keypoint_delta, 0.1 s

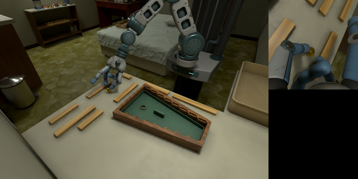R -143 462 617, -41 82 -40, -70 -1 71, 29, tips 0 -24 158, 107 0 151, 0 24 158, 23 0 98. Base. Camera 507, -1 63 78, 100 1 0

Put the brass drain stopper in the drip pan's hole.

R496513497498500503504500497t500500500i499500500m500500500r500500500
